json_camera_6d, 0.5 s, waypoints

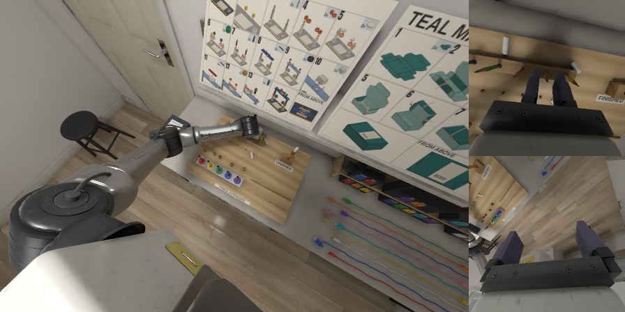R 348 212 152, 0 36 93, 50 81 -32, 94. L 98 -122 810, 21 -2 98, 87 45 -17, 26. Base. Head 37 69. Camera 814, 0 -36 -93
{"right": {"position": [0.348, 0.212, 0.152], "rotation": [0.866, -0.466, 0.180, 0.499, 0.807, -0.316], "gripper": 0.094}, "left": {"position": [0.098, -0.122, 0.810], "rotation": [0.440, -0.891, -0.112, 0.874, 0.454, -0.174], "gripper": 0.026}, "base": [0.000, 0.000, 0.000], "head": [0.645, 1.201]}

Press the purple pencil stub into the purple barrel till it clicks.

{"right": {"position": [0.348, 0.212, 0.152], "rotation": [0.867, -0.466, 0.180, 0.499, 0.807, -0.316], "gripper": 0.094}, "left": {"position": [0.102, -0.120, 0.834], "rotation": [0.440, -0.891, -0.112, 0.874, 0.454, -0.174], "gripper": 0.026}, "base": [0.000, 0.000, 0.000], "head": [0.644, 1.200]}
